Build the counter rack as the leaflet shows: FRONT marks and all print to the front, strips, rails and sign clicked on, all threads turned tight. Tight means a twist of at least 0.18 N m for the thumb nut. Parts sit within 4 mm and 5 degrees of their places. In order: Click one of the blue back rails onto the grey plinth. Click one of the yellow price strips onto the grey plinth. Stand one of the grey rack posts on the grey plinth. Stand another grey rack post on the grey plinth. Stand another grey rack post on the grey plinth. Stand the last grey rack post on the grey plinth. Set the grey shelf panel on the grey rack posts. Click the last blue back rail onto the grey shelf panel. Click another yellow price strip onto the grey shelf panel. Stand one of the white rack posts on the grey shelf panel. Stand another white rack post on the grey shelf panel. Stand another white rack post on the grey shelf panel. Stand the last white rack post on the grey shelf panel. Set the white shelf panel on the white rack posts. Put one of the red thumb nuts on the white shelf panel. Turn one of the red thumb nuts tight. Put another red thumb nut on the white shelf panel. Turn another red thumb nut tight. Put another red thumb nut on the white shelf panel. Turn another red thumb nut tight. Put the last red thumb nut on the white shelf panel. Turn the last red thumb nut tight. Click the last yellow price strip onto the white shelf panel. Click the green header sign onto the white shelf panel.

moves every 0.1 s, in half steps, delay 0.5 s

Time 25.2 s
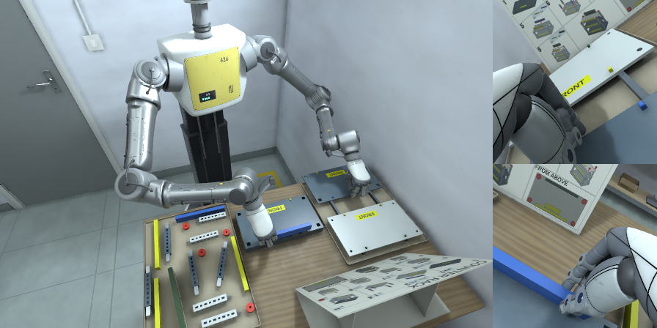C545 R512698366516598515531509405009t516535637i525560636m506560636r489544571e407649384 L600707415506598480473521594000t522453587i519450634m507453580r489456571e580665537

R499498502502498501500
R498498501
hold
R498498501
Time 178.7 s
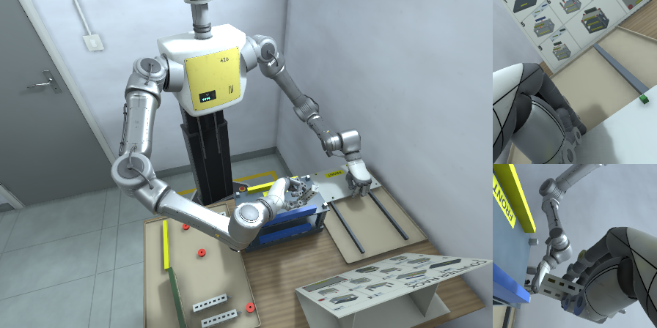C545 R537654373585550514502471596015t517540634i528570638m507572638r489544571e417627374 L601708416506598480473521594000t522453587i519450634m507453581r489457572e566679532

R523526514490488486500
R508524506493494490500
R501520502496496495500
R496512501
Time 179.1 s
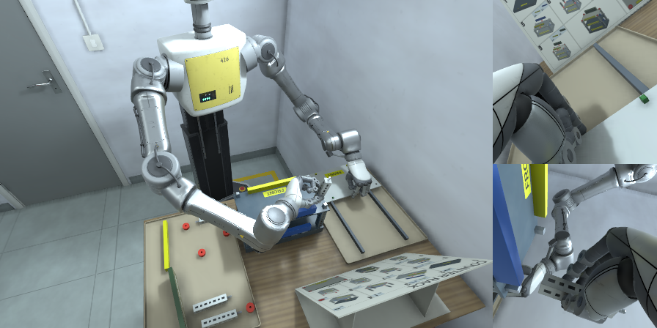C545 R550655378590538523481485597015t517540634i528570638m507572638r489544571e435629379 L601708416506598480473521594000t522453587i519450634m507453581r489457572e566679532

hold
hold
hold
hold
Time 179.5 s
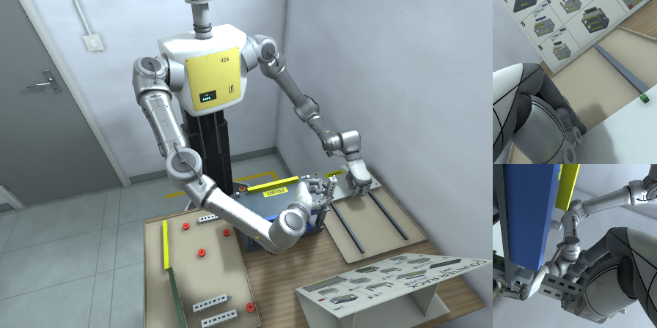C545 R557660381591530529471495596015t517540634i528570638m507572638r489544571e447632384 L602708416506598480473521594000t522453587i519450634m507453581r489457572e566679532

hold
R495498504
R492498502
hold
R494496502
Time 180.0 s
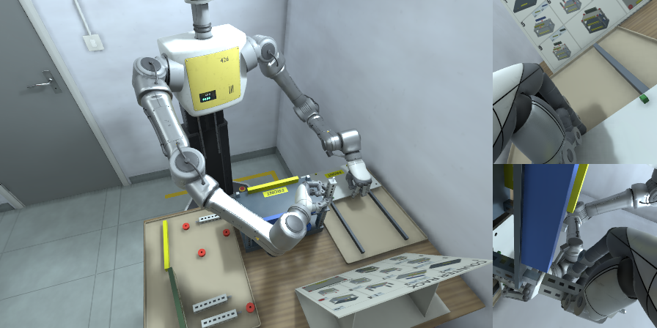C545 R557662381591530530470496595015t517540634i528570638m507572638r489544571e449632385 L601708416506598480473521594000t522453587i519450634m507453581r489457572e566679532

hold
hold
R496498501502498499500
R496500499504492499500
R495512504507488502500e570498540
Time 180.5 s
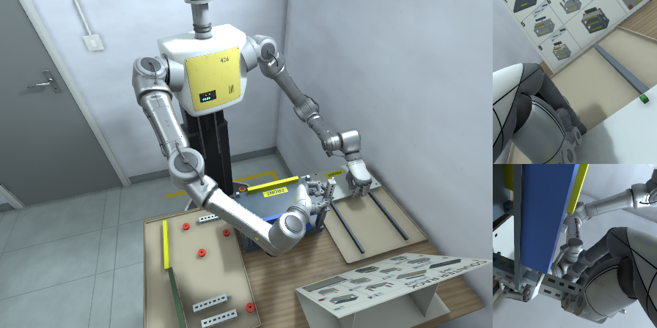C545 R556662381591530530470496595015t517540634i528570638m507572638r489544571e448632385 L601708416506598480473521594000t522453587i519450634m507453581r489457572e566679532

R497514503509488502500e587496555
R500492500501490498500e579494554
R495490506496504499500e483506491
Re449508467
hold
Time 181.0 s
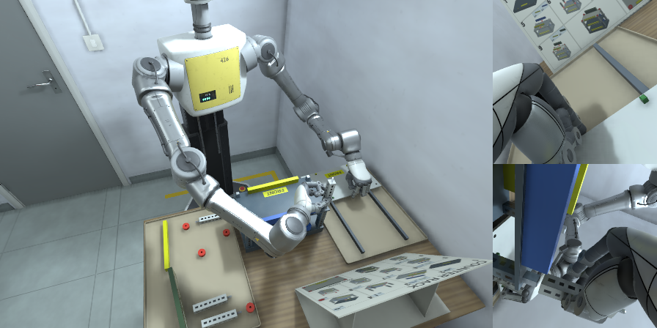C545 R556663380590529533468495594015t517540634i528570638m507572638r489544571e451632387 L601707416506598480473521594000t522453587i519450634m507453581r489457572e566679532

hold
hold
hold
hold
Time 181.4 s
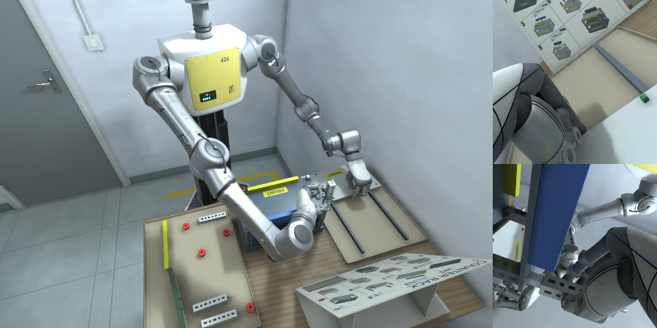C545 R557665381587529539462491592015t517540634i528570638m507572638r489544571e461631393 L602708416506598480473521594000t522453587i519450634m507453581r489457572e566679532

R494494502
R493504504503498503500e526498517
R495508506506494505500e560498541
R501492504501492502500e568496547
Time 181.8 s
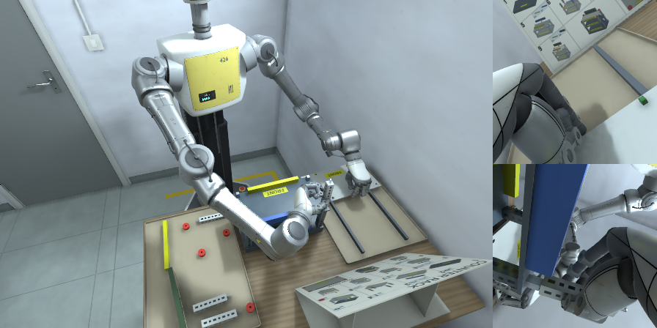C545 R556664380589529536465492593015t517540634i528570638m507572638r489544571e455632389 L601707416506598480473521594000t522453587i519450634m507453581r489457572e566679532

R503478503e539494526
R498484507498498499500e509490502
Re497486488
R490498503500498500500e500478492
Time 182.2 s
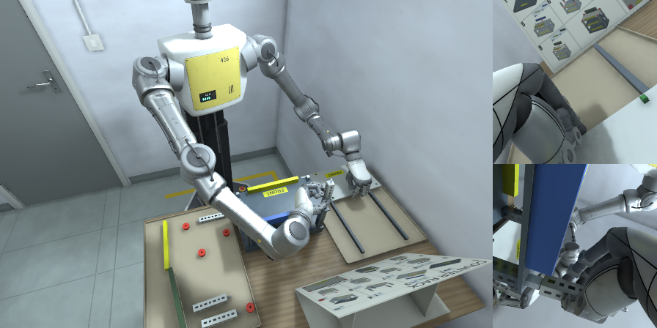C545 R556664380588530537464491593015t517540634i528570638m507572638r489544571e456632390 L601707416506598480473521594000t522453587i519450634m507453581r489457572e566679532

R493500504e508476491
R495500504e507480494
R492498502e503488497
hold
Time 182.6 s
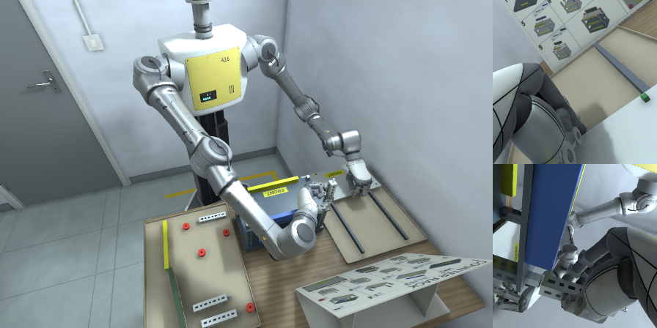C545 R557663381586530540461490591015t517540634i528570638m507572638r489544571e465630395 L602708416506598480473521594000t522453587i519450634m507453581r489457572e566679532

hold
hold
hold
R492494507e500520506
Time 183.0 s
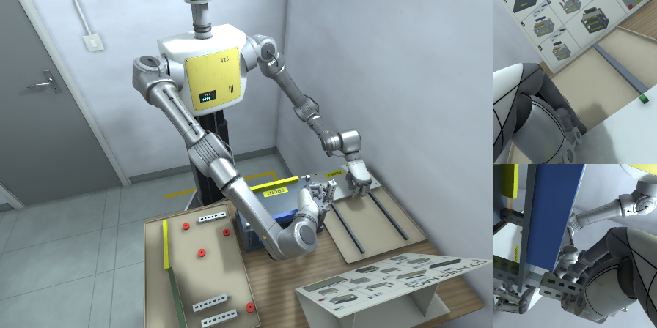C545 R557664380586531541460490591015t517540634i528570638m507572638r489544571e465625393 L601708416506598480473521594000t522453587i519450634m507453581r489457572e566679532

Re500520506
R488494508501498502500
R486492510501496502500
hold
